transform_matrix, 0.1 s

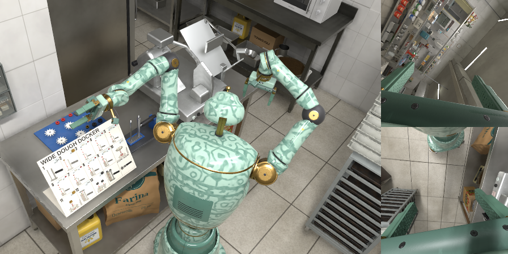R 337 -85 459, 0 0 -100, 0 100 0, 110. L -221 482 516, -96 27 2, -10 -42 90, 110. Base. Camera -979 -215 1498, 67 22 -71, 40 -91 11
right matrix: -1.000 0.000 0.000 0.337 0.000 1.000 0.004 -0.085 0.000 0.004 -1.000 0.459; gripper: 0.110
left matrix: -0.255 -0.101 -0.962 -0.221 -0.863 -0.425 0.273 0.482 -0.436 0.900 0.021 0.516; gripper: 0.110
base: 0.000 0.000 0.000

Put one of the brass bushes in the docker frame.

right matrix: -1.000 0.000 0.001 0.338 0.000 1.000 0.004 -0.085 -0.001 0.004 -1.000 0.459
left matrix: -0.308 -0.227 -0.924 -0.212 -0.881 -0.299 0.367 0.521 -0.360 0.927 -0.108 0.489
